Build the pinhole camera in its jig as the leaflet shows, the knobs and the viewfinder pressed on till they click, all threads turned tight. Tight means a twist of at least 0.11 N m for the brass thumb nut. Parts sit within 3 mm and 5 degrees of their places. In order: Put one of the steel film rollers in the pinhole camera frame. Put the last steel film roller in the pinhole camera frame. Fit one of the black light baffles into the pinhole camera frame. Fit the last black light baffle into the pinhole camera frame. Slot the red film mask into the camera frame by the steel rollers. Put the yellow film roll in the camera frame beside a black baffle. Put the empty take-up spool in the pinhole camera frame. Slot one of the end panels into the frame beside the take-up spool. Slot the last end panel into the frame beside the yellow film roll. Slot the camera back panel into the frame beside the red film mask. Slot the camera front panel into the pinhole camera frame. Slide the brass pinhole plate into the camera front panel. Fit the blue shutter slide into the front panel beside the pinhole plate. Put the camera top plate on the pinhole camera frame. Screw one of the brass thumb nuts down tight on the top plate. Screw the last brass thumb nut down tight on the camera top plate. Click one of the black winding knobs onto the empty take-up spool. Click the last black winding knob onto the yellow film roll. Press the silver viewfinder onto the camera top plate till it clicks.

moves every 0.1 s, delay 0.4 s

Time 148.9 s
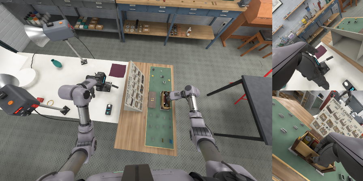C569 R582712310494600503400494503015t515532624i522562625m505562625r488542562l473537556e590641238 L429654314500600500470500405096t515512623i526395624m505394625r484394622l460398603e430648224 E497569

R501474500r500500501
R501473500499500500500
R500476500
R500483500
R500491499
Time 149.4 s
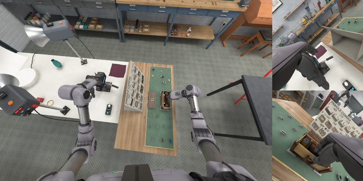C569 R582705310494600503400494503016t515532624i522562625m505562625r489540566l473538559e593640235 L429654314500600500470500405096t515512623i526395624m505394625r484394622l460398603e430648224 E497569

hold
hold
hold
B500500499
B499500489
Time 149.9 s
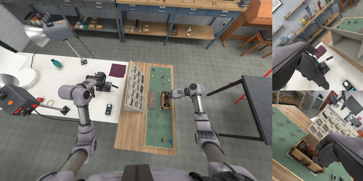C569 R582697310494600502400494503016t515532624i522562625m505562625r489540566l473538559e596640233 L429654314500600500470500405096t515512623i526395624m505394625r484394622l460398603e430648224 E497569

B498500472
B498500457
B498500450
B498501457
B498501473
hold
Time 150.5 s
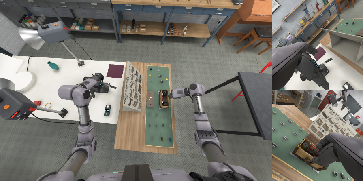C569 R587697306494600502400494507016t515532624i522562625m505562625r489540566l473538559e597639230 L433654317500600500467500406096t515512623i526395624m505394625r484394622l460398603e431648227 E497569

hold
hold
hold
hold
R496500490t500499500i500501500m500501500
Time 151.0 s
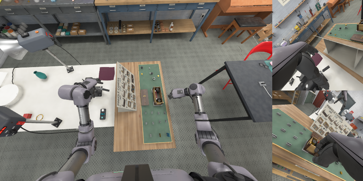C569 R583696309494600502400494503016t515532624i522562625m505562625r489540566l473538559e596639233 L429654313500600500470500405096t515512623i526395624m505394625r484394622l460398603e430647223 E497569

R492500479
R489502467500499500500
R487502461500499501500
R485502456499499501500
R484502453499498501500
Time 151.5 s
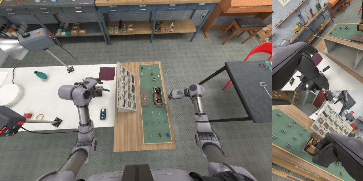C568 R581696304494600502400494503017t515531624i522563625m505563625r489540566l473538559e597639227 L430654313500600500470500405096t515512623i526395624m505394625r484394622l460398603e430648223 E497569

R482501451
R482501451499499501500
R483502451499499501500
R483502451500498501500
R483502451
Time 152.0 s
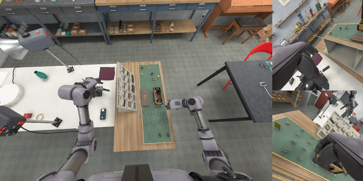C569 R573697281494600502400494501017t515531624i522563625m505563625r489540566l473538559e602639204 L430654313500600500470500405096t515512623i526395624m505394625r484394622l460398603e430647223 E497569

R482502452499499501500
R482501451499499501500
R483502452499498501500
R483506452
R484511457499499501500
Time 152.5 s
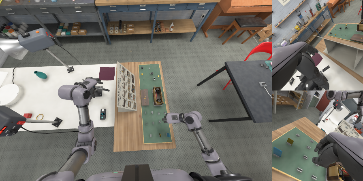C569 R563698254493600501400493499017t515531624i522563625m505563625r489540566l473538559e602633180 L430654313500600500470500405096t515512623i526395624m505394625r484394622l460398603e430647223 E497569

R489520470
R495526484
R498524494
R499517499
R500509500
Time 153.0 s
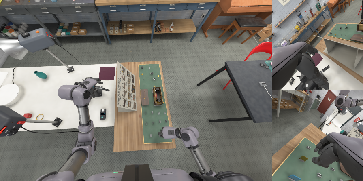C569 R555703231491600500400491497017t515531624i522563625m505563625r489540566l473538559e592628161 L430654313500600500470500405096t515512623i526395624m505394625r484394622l460398603e430647223 E497569

hold
hold
hold
R500507500500499500500
R500515500
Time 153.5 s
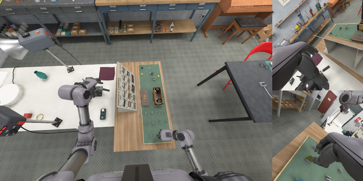C569 R554711230491600500400491497017t515531624i522563625m505563625r489540566l473538559e586631162 L430654313500600500470500405096t515512623i526395624m505394625r484394622l460398603e430647223 E497569

R500516500
R500512500
R500506500
R500502500
hold
hold
